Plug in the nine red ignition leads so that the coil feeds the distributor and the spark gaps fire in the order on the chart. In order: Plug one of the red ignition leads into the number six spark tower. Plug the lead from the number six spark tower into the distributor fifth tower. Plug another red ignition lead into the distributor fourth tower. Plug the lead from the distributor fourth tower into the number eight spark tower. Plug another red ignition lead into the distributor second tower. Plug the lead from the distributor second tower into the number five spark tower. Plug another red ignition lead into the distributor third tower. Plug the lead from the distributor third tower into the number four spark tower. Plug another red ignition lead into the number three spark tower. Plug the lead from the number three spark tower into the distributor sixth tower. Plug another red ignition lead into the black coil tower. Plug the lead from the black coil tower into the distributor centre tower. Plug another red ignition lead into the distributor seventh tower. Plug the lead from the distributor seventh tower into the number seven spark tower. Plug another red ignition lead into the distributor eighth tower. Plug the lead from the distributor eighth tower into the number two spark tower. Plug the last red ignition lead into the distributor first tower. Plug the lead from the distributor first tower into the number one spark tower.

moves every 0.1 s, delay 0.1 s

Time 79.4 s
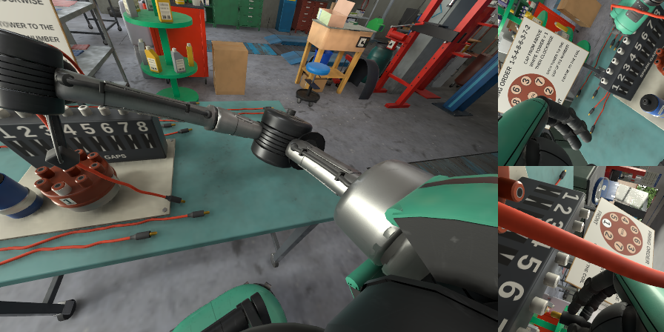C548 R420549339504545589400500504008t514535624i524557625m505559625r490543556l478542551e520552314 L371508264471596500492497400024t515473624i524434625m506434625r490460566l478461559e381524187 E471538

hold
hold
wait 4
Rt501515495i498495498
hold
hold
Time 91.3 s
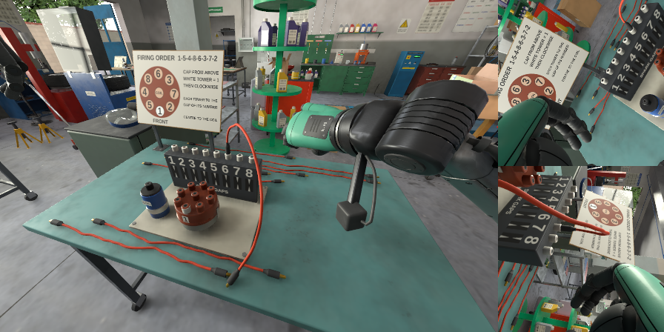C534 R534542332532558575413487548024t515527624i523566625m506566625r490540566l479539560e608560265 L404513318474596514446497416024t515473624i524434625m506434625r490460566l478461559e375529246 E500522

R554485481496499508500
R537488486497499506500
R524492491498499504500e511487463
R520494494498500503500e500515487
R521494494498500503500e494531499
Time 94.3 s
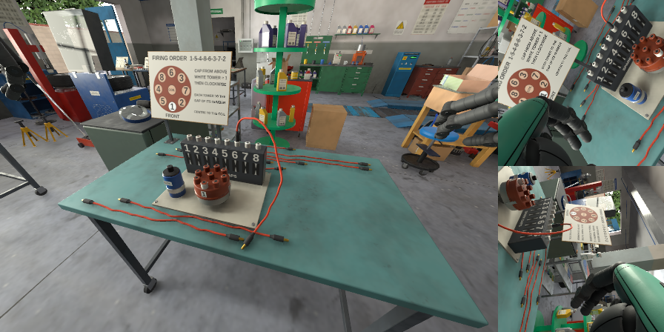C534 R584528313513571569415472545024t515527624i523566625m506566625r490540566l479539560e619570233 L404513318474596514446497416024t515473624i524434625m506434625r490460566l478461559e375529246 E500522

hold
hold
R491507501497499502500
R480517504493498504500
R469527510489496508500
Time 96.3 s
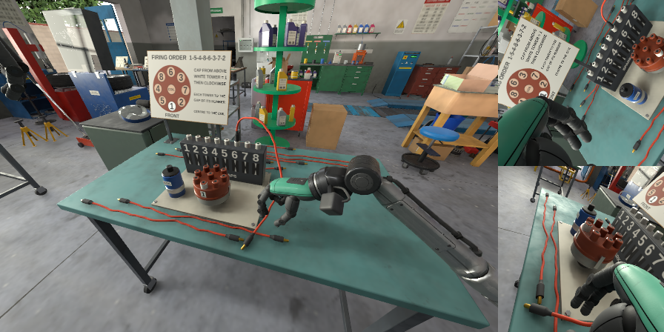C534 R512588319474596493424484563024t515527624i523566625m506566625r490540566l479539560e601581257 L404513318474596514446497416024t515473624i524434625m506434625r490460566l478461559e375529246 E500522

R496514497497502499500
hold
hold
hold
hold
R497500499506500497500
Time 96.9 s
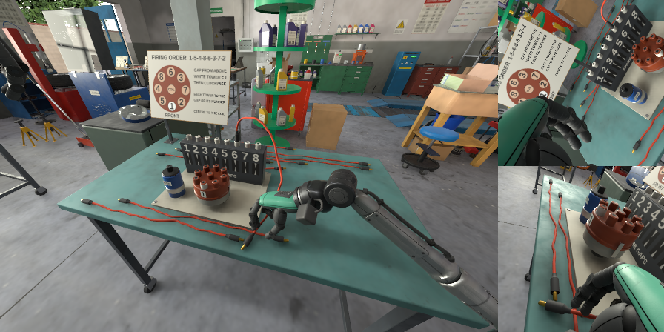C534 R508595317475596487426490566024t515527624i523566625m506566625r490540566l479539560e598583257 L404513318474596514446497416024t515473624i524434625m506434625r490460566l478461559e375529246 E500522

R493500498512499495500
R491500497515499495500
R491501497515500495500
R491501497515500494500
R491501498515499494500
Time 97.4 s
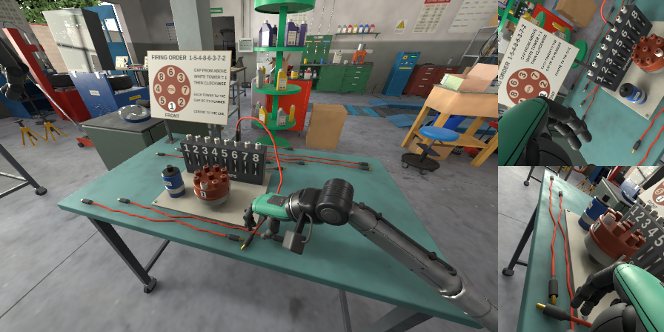C534 R505596317483598506424483563024t515527624i523566625m506566625r490540566l479539560e598584257 L404513318474596513446497416024t515473624i524434625m506434625r490460566l478461559e375529246 E500522

R491501497515499495500
R491502497514500495500
R493505497509500497500
R496508497
R498510497
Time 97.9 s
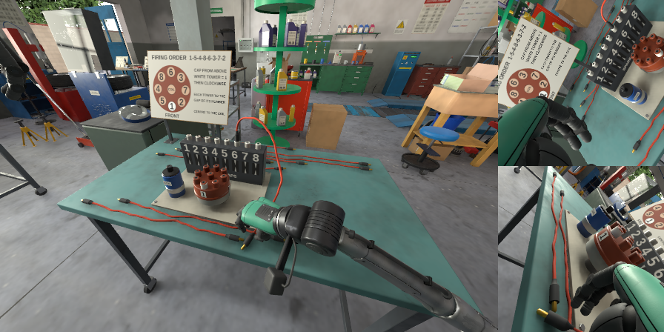C534 R501597317492595530422475557024t515527624i523566625m506566625r490540566l479539560e596587256 L404513318474596514446497416024t515473624i524434625m506434625r490460566l478461559e375529246 E500522

R499509498
R499508498
R498506498
hold
hold
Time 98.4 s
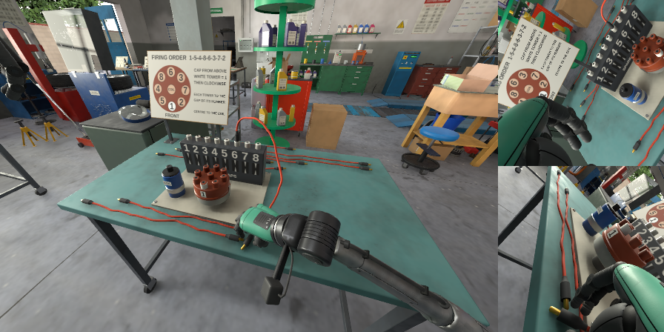C534 R500602316492595530422475557024t515527624i523566625m506566625r490540566l479539560e596588254 L404513318474596514446497416024t515473624i524434625m506434625r490460566l478461559e375529246 E500522

hold
R501500499t500503500i500498500m500499500l500500499
R501500498t500508498i500496499m500497499r500500499l500501498
R500500498t500505500i500495500m500495500r500501500l500501500
Rt500503500i500495500r500500501
Rt500501501m500496501r500500501
Rt500503500i500495500m500495500
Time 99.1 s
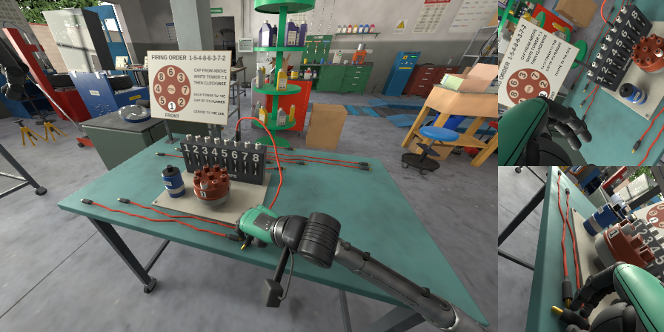C534 R500602315492595530422475557014t515533624i523562625m506562625r490540566l478540559e596588253 L404513318474596514446497416024t515473624i524434625m506434625r490460566l478461559e375529246 E500522

Rt500504500i500495500m500495500
Rt500501500i500499500m500499500
Rt501511496i499496498m500495497r500500498l501500498
Rt502521492i498492496m499491495r500500497
Rt503526489i498488495m499488494l501500497
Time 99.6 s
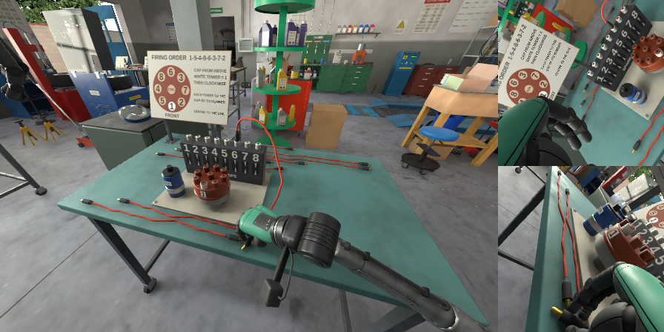C534 R500602316492595530422475557011t515533625i524559626m506559626r490540566l479540560e596588253 L404513318474596514446497416024t515473624i524434625m506434625r490460566l478461559e375529246 E500522

Rt502524490r500500497
Rr500500497l500500498
Rr500500497l500500498
Rm500488494r500500497l500500498
Rr500500497l500501498
R500497500
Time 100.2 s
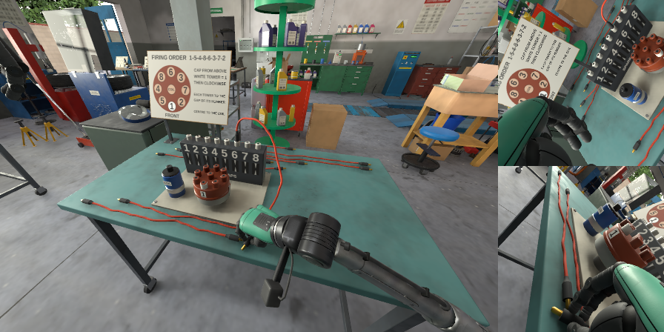C534 R500602315492595530422475557008t515536624i524558625m506559625r490540561l479540555e596588253 L404513318474596514446497416024t515473624i524434625m506434625r490460566l478461559e375529246 E500522

R499487500501500498500r500501497l500501498
R497474501503499496500
R491461509508498494500
R483452519513496492500r499501499l500501498
R477450525517496490500
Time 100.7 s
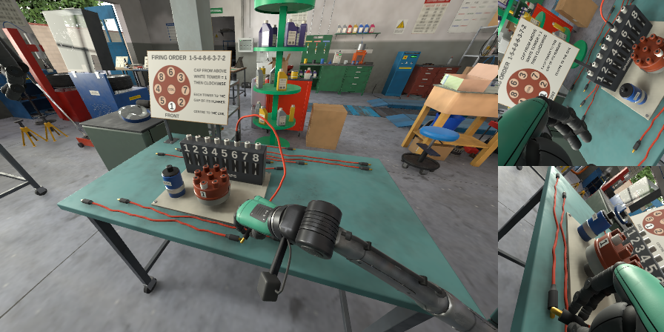C534 R499592317496594535420476555008t515536624i524558625m507559625r490541557l478541552e593586260 L404513318474596514446497416024t515473624i524434625m506434625r490460566l478461559e375529246 E500522

R474453528519496489500
R471457530520497488500r500502499
R470460532521497486500
R470466532522498485500
R471473533521499485500
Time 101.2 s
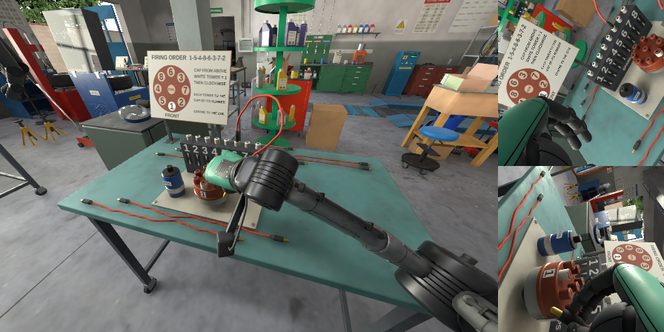C534 R485567333512576564412479542008t515536624i524558625m507559625r490543556l478542551e575575280 L404513318474596514446497416024t515473624i524434625m506434625r490460566l478461559e375529246 E500522

R473483533521499484500
R476491533520500483500
R483503534519501482500
R489512533518501482500e486489505
R496517526514501486500e493494503
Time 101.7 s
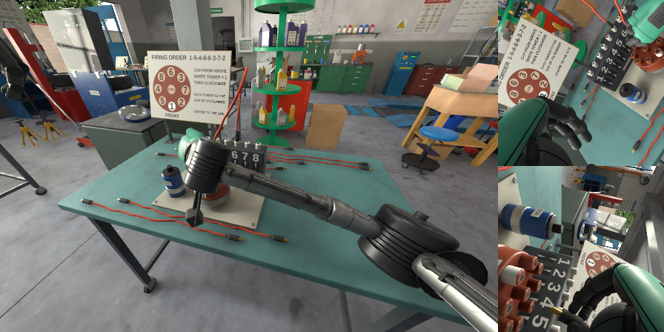C534 R474558350529546584407491537008t515536624i524558625m507559625r490543556l478542551e560564289 L404513318474596514446497416024t515473624i524434625m506434625r490460566l478461559e375529246 E500522

R501515517509501491500e498499500
R503511509504500495500e500502499
hold
hold
hold
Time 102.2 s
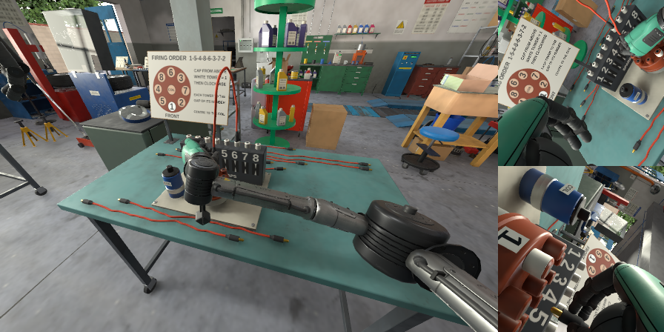C534 R473563360538524589408503538008t515536624i524558625m507559625r490543556l478542551e558562290 L404513318474596514446497416024t515473624i524434625m506434625r490460566l478461559e375529246 E500522

hold
hold
hold
hold
hold
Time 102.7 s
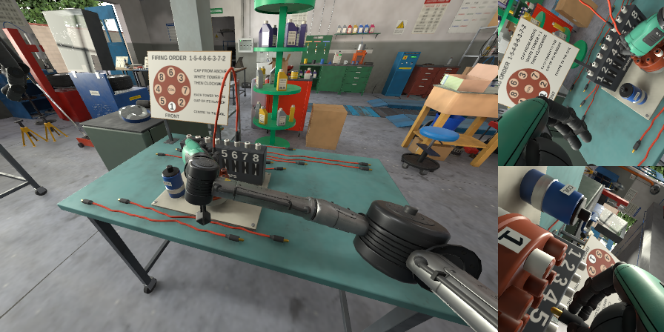C534 R473563360538524589408503538008t515536624i524558625m507559625r490543556l478542551e558563289 L404513318474596514446497416024t515473624i524434625m506434625r490460566l478461559e375529246 E500522

hold
hold
Rt503522491
hold
hold
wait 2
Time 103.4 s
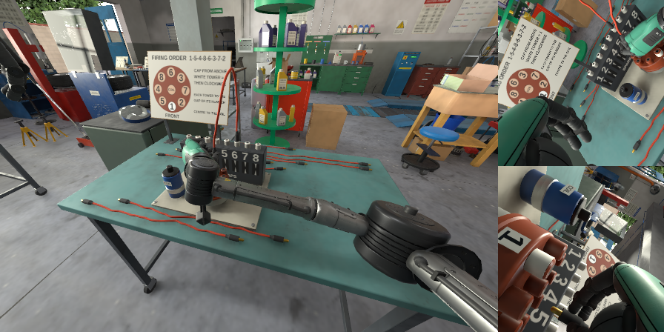C534 R473564360538524589408503538008t516536624i524558625m507558625r490543556l478542551e558563289 L404513318474596514446497416024t515473624i524434625m506434625r490460566l478461559e375529246 E500522

hold
hold
hold
hold
hold
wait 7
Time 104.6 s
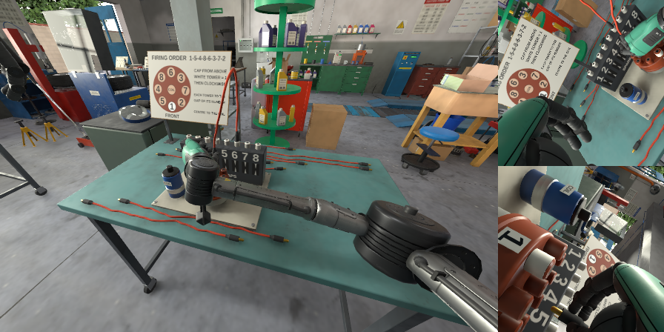C534 R473564360538524589408503538008t516536624i524558625m507558625r490543556l478542551e558563289 L404513318474596514446497416024t515473624i524434625m506434625r490460566l478461559e375529246 E500522

R500506499504501500500
R500511499508501500500
R500510499
R500505500
R500503500
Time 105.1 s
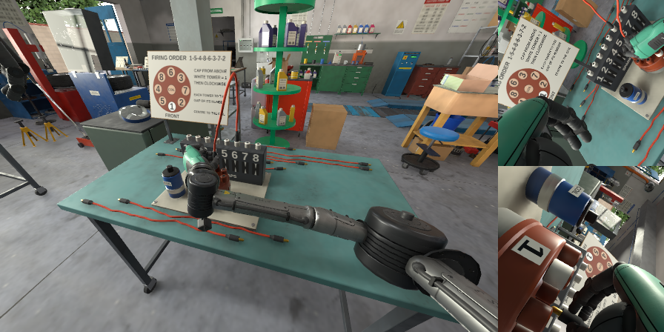C534 R473567360538518591408500539008t516536624i524558625m507558625r490543556l478542551e558565288 L404513318474596513446497416024t515473624i524434625m506434625r490460566l478461559e375529246 E500522

R500504499
R500504499
R501504500
R500503500t501523491i498488496
R500503500500500500500
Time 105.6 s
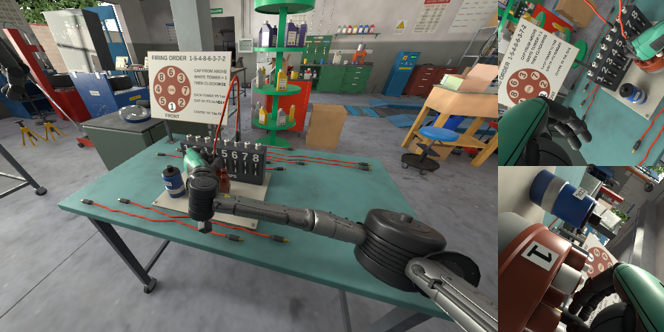C534 R473568360538518591408500539007t516536624i524558625m507558625r490543556l478542551e558566288 L404513318474596514446497416024t515473624i524434625m506434625r490460566l478461559e375529246 E500522

hold
hold
hold
hold
R502503501499500501500t503527488i497487494m498487494
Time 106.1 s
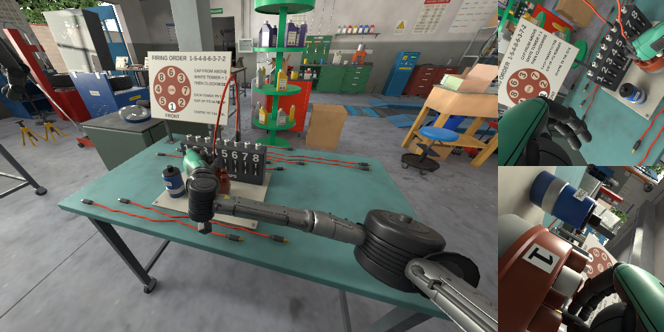C534 R472569360538517591408500539007t516536624i524557625m507558625r490543556l478542551e558566288 L404514318474596514446497416024t515473624i524434625m506434625r490460566l478461559e375529246 E500522

R502505501499500503500t503530486i497485493m498485493
R502507501498500504500t503531485i497484493
R502509502497500505500m500485493
R503509502497500505500t504525489i497490496m501486493
R503510502497501505500t505521492i497492497m502487493r500500501l500500501
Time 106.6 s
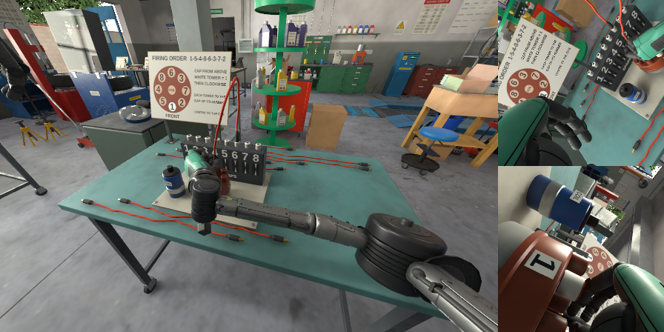C534 R472570360536522591408494538004t513538623i524554624m503559626r490543556l478542551e559568288 L404513318474596514446497416024t515473624i524434625m506434625r490460566l478461559e375530246 E500522

R503511503497501505500
R503512503497500504500m501485492l501499501
R504511503497500503500
hold
Rt505513495i500497499m500490496r500499501l500500501
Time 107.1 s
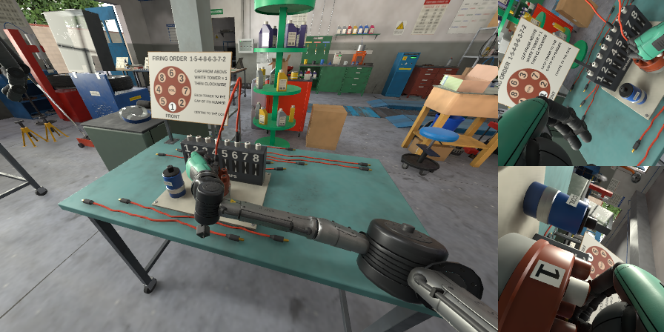C534 R473573360534527590408488538000t512543622i522551623m506558625r490543557l479541552e560570287 L404514318474596514446497416024t515473624i524434625m506434625r490460566l478461559e375530246 E500522

Rt505507497i500499500m500492497
R504506505t504502500i500502501m500495498r500499502l500499502
Rt504499501i500503501m500496499r500499503l501499502
R501501502500500500500r500499503l501499503
Ri501503501r500499503
R501501502t503500500i501500500m499495498
Rt502501500l500500501
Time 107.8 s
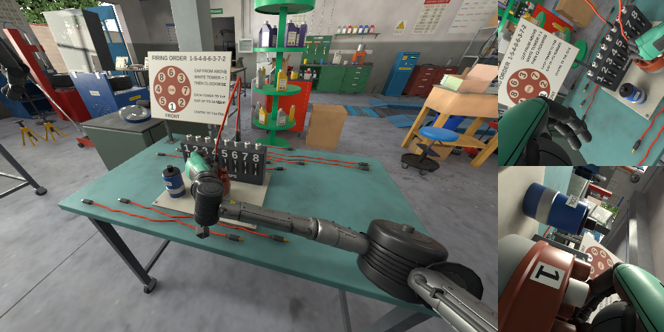C534 R472573359534527590408488538000t513542622i523553624m507557625r490541561l479540555e560570286 L404513318474596514446497416024t515473624i524434625m506434625r490460566l478461559e375529246 E500522

hold
R500500500500500500500
hold
hold
hold
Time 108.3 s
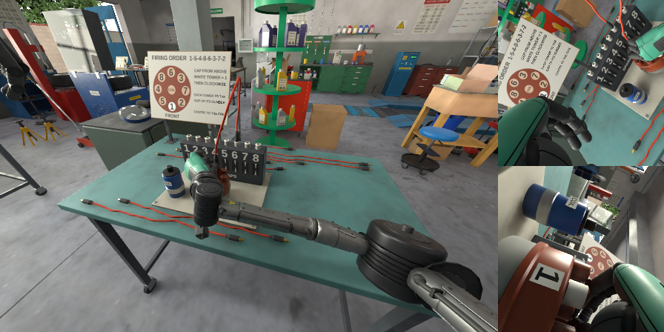C534 R472573359534527590408488538000t514542623i523553624m506556625r490541562l479540556e560570286 L404513318474596514446497416024t515473624i524434625m506434625r490460566l478461559e375529246 E500522

R500500500t502502499
Rt502503499i499499500m500496498
Rt502504499m500495498
Rt501501500i500500501m500497499
hold
Rt501498500i501503500m500500499r500500501l500500501
Rt501492501i500508500m500505500r500500502l500500502
Rt500488501i500511500m500508500r500499503
